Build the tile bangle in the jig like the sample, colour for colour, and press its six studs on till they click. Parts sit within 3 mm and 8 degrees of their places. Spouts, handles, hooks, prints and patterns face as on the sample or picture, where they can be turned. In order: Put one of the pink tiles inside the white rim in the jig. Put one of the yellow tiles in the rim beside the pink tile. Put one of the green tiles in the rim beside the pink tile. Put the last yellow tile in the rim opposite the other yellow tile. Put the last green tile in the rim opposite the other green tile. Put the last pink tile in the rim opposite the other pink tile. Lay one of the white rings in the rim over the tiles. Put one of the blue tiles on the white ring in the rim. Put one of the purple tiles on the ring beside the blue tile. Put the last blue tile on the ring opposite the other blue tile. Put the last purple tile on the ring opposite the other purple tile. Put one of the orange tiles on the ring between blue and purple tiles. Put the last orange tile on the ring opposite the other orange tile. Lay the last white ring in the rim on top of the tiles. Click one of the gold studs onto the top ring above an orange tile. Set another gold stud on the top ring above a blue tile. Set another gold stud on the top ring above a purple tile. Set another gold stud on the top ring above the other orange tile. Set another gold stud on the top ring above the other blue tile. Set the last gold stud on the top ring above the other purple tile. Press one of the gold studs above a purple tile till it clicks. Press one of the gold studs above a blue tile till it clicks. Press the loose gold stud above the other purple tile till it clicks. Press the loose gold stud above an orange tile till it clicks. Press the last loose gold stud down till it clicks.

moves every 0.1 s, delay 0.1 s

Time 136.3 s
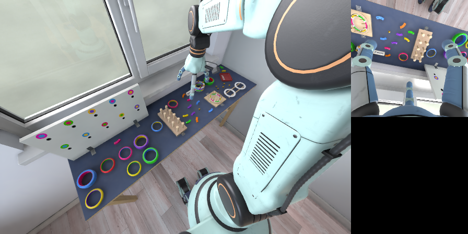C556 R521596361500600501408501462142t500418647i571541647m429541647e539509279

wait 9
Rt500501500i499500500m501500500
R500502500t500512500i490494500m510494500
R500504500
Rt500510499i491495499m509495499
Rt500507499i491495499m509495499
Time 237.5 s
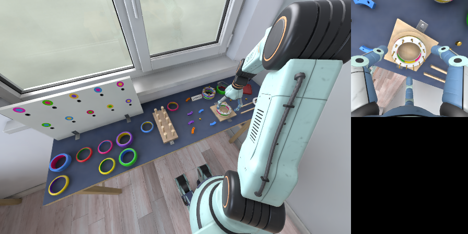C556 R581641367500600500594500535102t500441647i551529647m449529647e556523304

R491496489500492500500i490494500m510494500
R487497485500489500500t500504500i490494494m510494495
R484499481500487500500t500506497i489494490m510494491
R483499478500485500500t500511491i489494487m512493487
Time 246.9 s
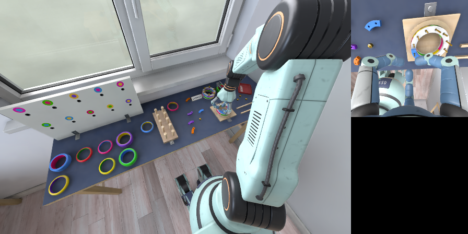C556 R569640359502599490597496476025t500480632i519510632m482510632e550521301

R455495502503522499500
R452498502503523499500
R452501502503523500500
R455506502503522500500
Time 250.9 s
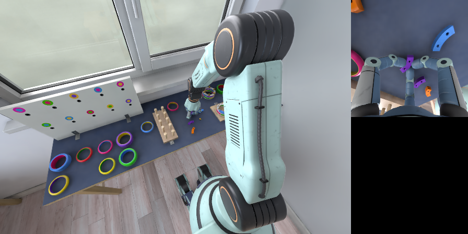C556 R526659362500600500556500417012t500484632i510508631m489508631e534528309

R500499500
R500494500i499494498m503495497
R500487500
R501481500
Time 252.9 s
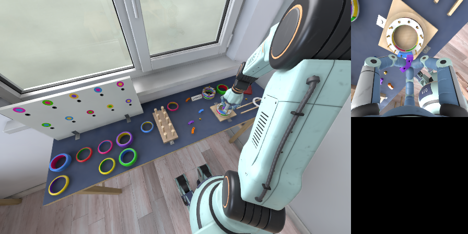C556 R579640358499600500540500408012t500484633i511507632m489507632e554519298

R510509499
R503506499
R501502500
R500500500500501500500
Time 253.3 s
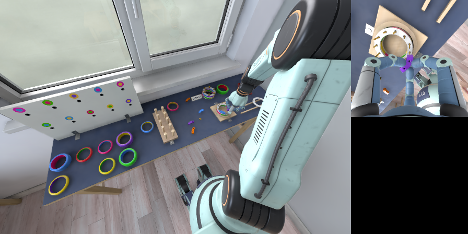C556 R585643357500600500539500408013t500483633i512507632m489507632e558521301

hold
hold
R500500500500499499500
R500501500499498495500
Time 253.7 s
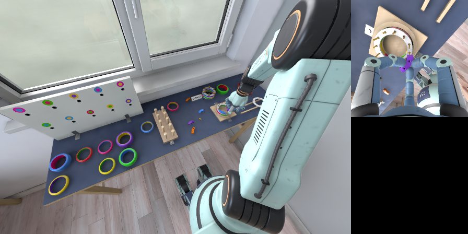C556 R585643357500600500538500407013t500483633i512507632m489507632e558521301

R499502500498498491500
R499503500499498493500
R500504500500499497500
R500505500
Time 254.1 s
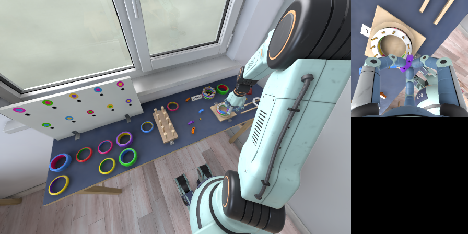C556 R586644357509600499540495409013t500483633i512507632m489507632e556521301

R500506500
R500506500
R500505500
R500505500
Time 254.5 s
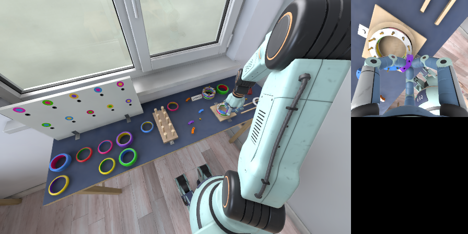C556 R585647357509600499540495409013t500483633i512507632m489507632e556522302

R500505500
R500505500
R500505500
R500505500
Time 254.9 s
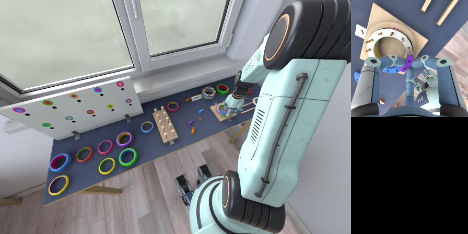C556 R585649357509600499540495409013t500483633i512507632m489507632e556523304

R500505500t500508495
hold
R500501500
hold
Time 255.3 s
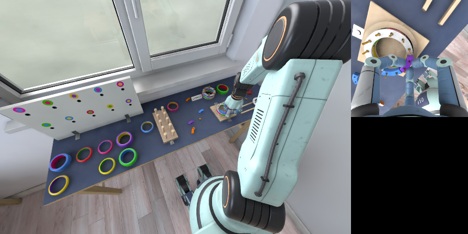C556 R585651357509600499540495409013t500484633i512507632m489507632e556524305

hold
Rt500504497i499497499m500497499
R500499500t500500499i499500500m501500500
Rt500498500i502501500m498501500
R500498500t500496500i504502500m496502500
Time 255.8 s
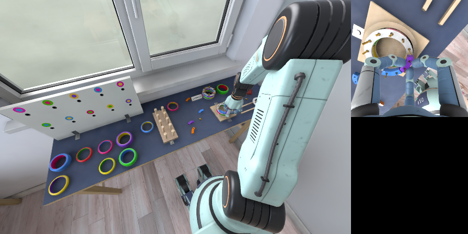C556 R585650357509600499540495409013t500483633i511507632m489507632e556523305

R500493500t500495500i507503500m493503500
R500487500500499500500t500497500
R496482501499492501500t500499500
R492480502498483501500
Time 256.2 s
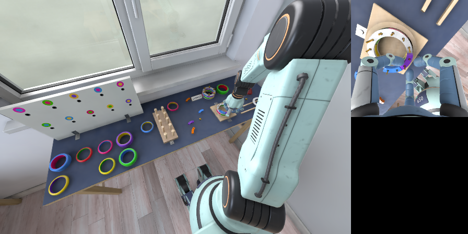C556 R585647357509600499541495409024t500478633i517510632m484510632e556522303

R488485503498473501500
R485491505497466501500
R483497505497462502500
R483499505497460502500
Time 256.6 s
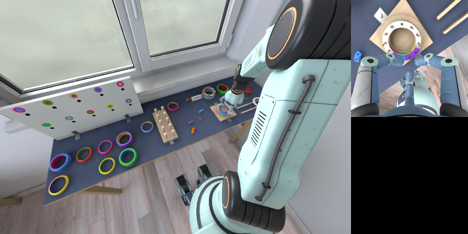C556 R580641359509600499572493431026t500479633i518510632m482511632e553519300

R482500504497459502500
R482500505497459502500
R482500505498459502500
R481500505498458502500
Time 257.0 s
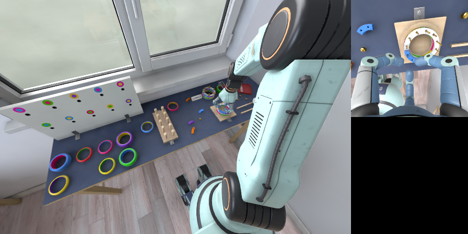C556 R573641361507600499599493485026t500479633i518510632m482511632e551520300

R481500505498457502500
R482500505498458502500
R481500505498458502500
R481500505498458502500
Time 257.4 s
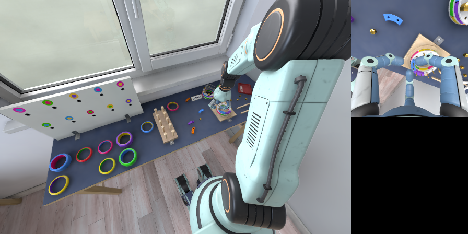C556 R565641363505600499588496547026t500479633i518510632m482511632e548520300

R482500505499458502500
R482500505499458502500
R482500505499458502500
R482501505499458502500
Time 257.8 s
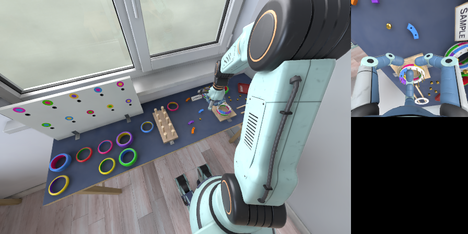C556 R556641365503600500543499590026t500479633i518510632m482511632e546520301

R482501505499458502500
R483502505500460502500
R483507504500462502500
R485512504500466501500
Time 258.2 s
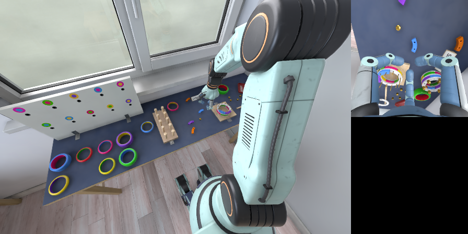C556 R548641368501600500481501598026t500479633i518510632m482511632e544522302

R488519503500473501500
R492525502500480501500
R495522501500489500500
R498515501
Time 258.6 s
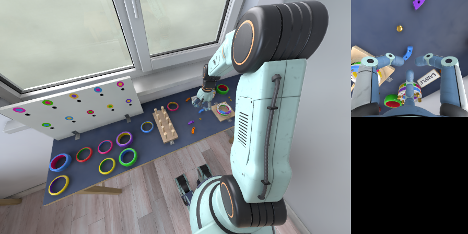C556 R543649369500600499443501582026t500479633i518510632m482511632e542526307

R500507500
hold
hold
hold
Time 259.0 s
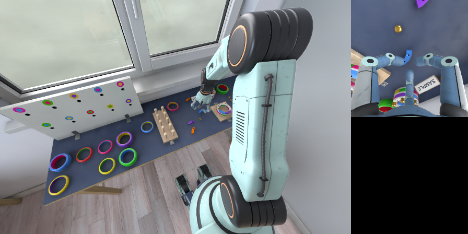C556 R543653369501600500440501580026t500479633i518510632m482511632e541528310

hold
R500504499
R500508499
R501510499
R501511499
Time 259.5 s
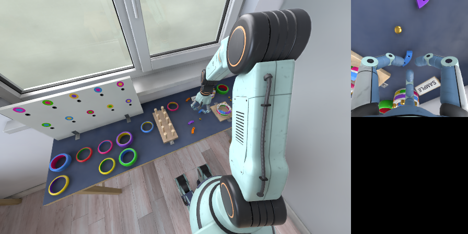C556 R543655369501600500440501580026t500479633i518510632m482511632e541528310

R500509499
R500507500
R500504500
hold
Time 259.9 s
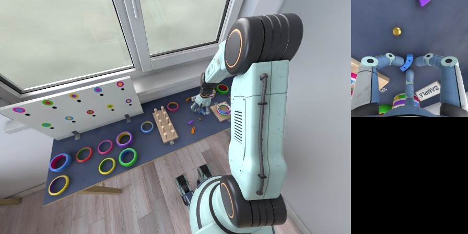C556 R543659369501600500440501580026t500479633i518510632m482511632e541530312

hold
Rt500506500i496498500m504497500
hold
Rt500506500i496498500
Rt500504500i496498500m504498500
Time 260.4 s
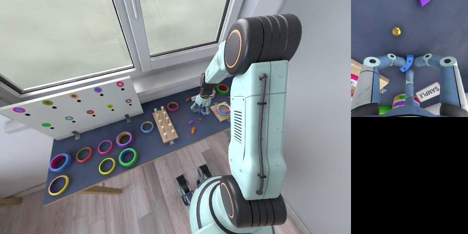C556 R543659369501600500440501580020t500483633i516509632m485509632e541530312

Rt500499500i498499500m500500501
Rt500501498i498498498m502498498
Rt500503497i496497496m504497496
Rt500505496i494496495m506496495
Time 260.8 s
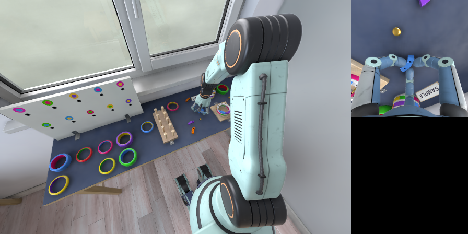C556 R543659369501600500440501580015t500484633i513508632m487508632e541530312

Ri495496497m505496497
Rt500506497
Ri499496499m502495498
hold
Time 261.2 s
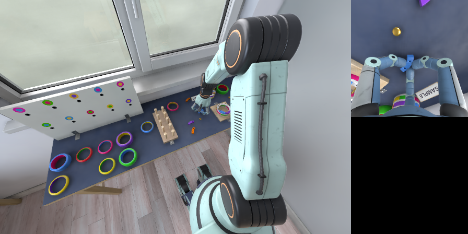C556 R543659369501600500440501580012t500484632i510508630m490508631e541530312

hold
R500493500
R500485500
R501478500500501501500
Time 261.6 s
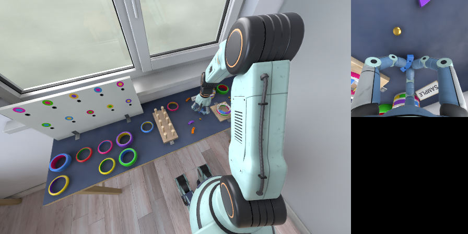C556 R543657369501600500440501580012t500484633i510508631m490508631e541530312

R504474501500503501500t500506496i500495499m501494498
R510473502500508500500
R516473503500514500500
R526476505500522500500
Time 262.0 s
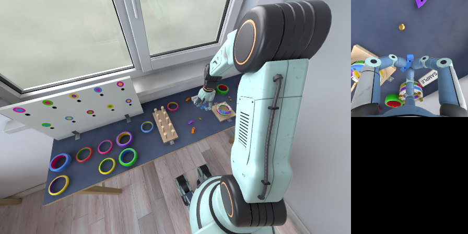C556 R546646369500600500448500585012t500484633i510508631m490507631e543525306

R536482507500530500500
R544489509499537499500i501495499
R548494510499540499500
R548499509500541500500
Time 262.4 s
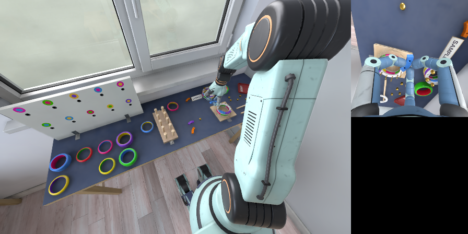C556 R562639372500600500493500600012t500484633i510507631m490507631e548523304

R547502508500540500500
R543506508500536499500
R537509507500531499500
R524510505500520499500
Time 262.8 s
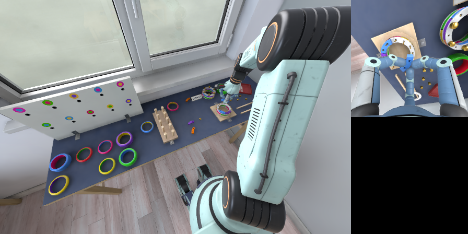C556 R582640375499600500549501587012t500484633i510507631m490507631e557527309

R512510502500510499500
R504507500500504499500t500507495i502495500m500494498
R501502500
hold
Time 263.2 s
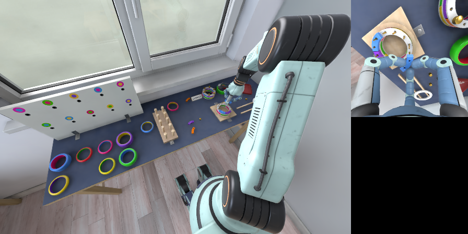C556 R587643376500600499561500579012t500484633i510507631m490507631e560530311

hold
hold
R500500500502499501500
R500501500505498501500
R501503500506498501500
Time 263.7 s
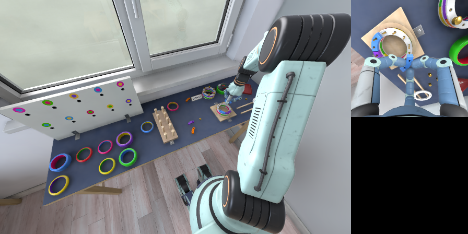C556 R587644376499600502560499580012t500483633i510507631m490507631e560529311

R501504500
R501505500
R500505500
R500505499
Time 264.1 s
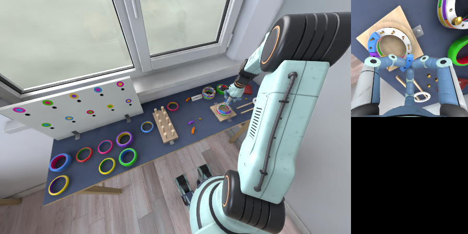C556 R588645376499600506559496580012t500483633i510507631m490507631e561529310

R500505500
R500505500
R500505500
R500505500
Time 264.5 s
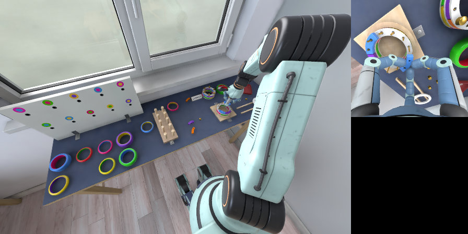C556 R587648376499600506559496580012t500483633i510507631m490507631e561530311

R500505500
R500506500
R500506500
R500504500
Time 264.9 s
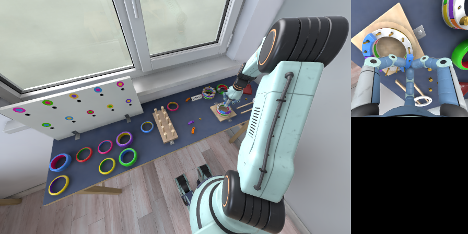C556 R587650376499600506559496580012t500483633i510507631m490507631e561531312

hold
hold
hold
R500500500t500506496i501497500m500497499
Rt500502499i500499500m500499500
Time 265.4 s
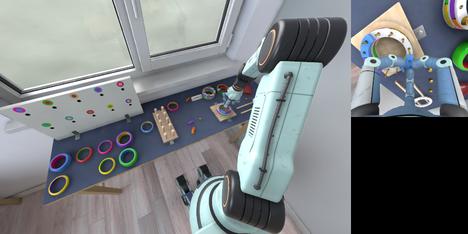C556 R588651376499600506559496580012t500483632i510507631m490507631e562531313

Rt500499500i501501500m499501500
R500498500t500496500i503502500m497502500
R500492500t500495500i505502500m495502500
R499485499i505502500m495502500
